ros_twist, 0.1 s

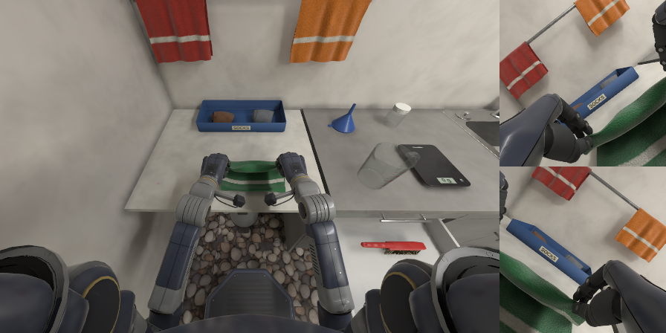R 484 -109 361, 58 11 -80, 80 10 59, 0, tips 16 38 125, 22 54 127, 8 51 127, -12 47 121, -28 49 109. L 480 85 360, 58 -10 -81, -80 11 -59, 1, tips 16 -37 124, 22 -53 126, 4 -53 127, -13 -47 122, -28 -49 109. Base. Head 0 52. Camera 107 0 839, 62 0 -79, 0 -100 0

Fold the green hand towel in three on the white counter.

right_twist: {linear: {x: -0.053, y: 0.001, z: -0.062}, angular: {x: -0.04, y: -0.16, z: 0.04}}
right_gripper: {position: 0.000}
right_thumb: {thumb_x: 0.000, thumb_y: 0.000, thumb_z: 0.000}
right_index: {index_x: 0.000, index_y: 0.000, index_z: 0.000}
right_middle: {middle_x: 0.000, middle_y: 0.000, middle_z: 0.000}
right_ring: {ring_x: 0.000, ring_y: 0.000, ring_z: 0.000}
right_little: {little_x: 0.000, little_y: 0.000, little_z: 0.000}
left_twist: {linear: {x: -0.051, y: -0.005, z: -0.060}, angular: {x: 0.01, y: -0.11, z: -0.04}}
left_gripper: {position: 0.000}
left_thumb: {thumb_x: 0.000, thumb_y: 0.000, thumb_z: 0.000}
left_index: {index_x: 0.000, index_y: 0.000, index_z: 0.000}
left_middle: {middle_x: 0.000, middle_y: 0.000, middle_z: 0.000}
left_ring: {ring_x: 0.000, ring_y: 0.000, ring_z: 0.000}
left_little: {little_x: 0.000, little_y: 0.000, little_z: 0.000}
cmd_vel: {linear: {x: 0.000, y: 0.000}, angular: {z: 0.00}}
head: {pan: 0.00, tilt: 0.00}
